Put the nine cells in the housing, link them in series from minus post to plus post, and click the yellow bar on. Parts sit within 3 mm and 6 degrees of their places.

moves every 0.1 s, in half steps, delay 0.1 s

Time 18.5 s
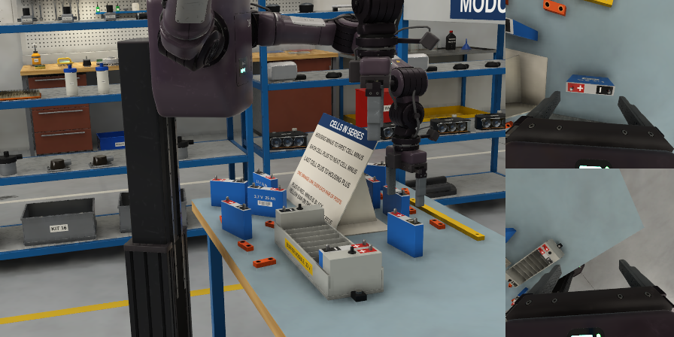C514 R549562540500600500479500402110e475485534 L589630663500600500540500408110e560529724

L498544499
L498550499
L500540500
L499526502
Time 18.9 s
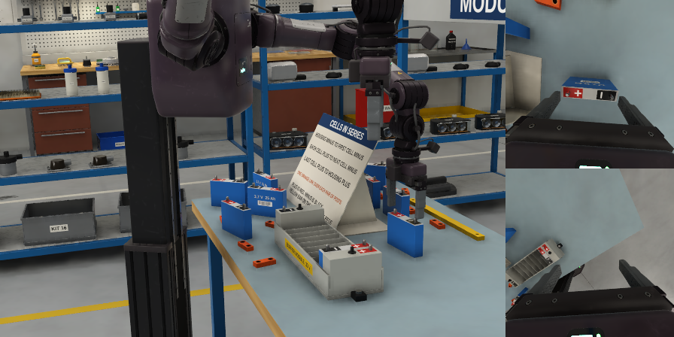C514 R549562539500600500479500402110e475485534 L589641662500600500539500408110e560535721

L498510501
L497502503
L497500503
L497500503500500500460
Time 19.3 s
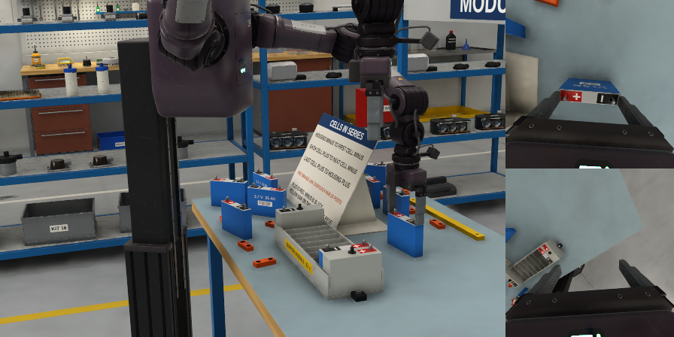C514 R549562540500600500479500402110e475485534 L589642662500600500539500408110e560535720

L498498501500500500460
L499498502500500500460
hold
hold
L498498501500500500460
